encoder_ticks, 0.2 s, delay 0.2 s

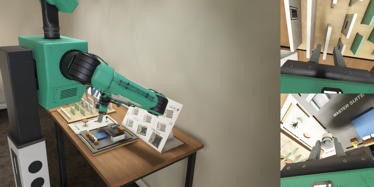R joints 58 20 -96 116 -122 70 133, 346 65 102, -9 31 -95, -60 -78 -20, 36. L joints 66 71 -92 101 77 -68 116, 508 452 111, 0 -1 -100, -99 13 0, 34. Torso joints 765. Base. Camera -410 -1091 757, 65 68 -33, 73 -68 3
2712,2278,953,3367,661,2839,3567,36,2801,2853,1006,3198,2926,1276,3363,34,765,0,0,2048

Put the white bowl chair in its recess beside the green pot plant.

2703,2149,969,3212,654,2810,3539,0,2801,2853,1006,3199,2925,1275,3365,34,765,0,0,2048
